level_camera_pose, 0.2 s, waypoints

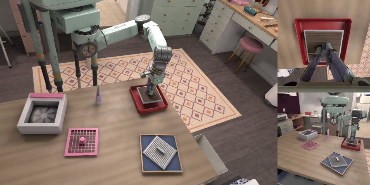R 184 714 683, -1 100 0, -31 0 95, 11. Base. Camera 790, 12 73 67, 99 -16 0
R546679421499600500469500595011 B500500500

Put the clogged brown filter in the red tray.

R546684421499600500469500595008
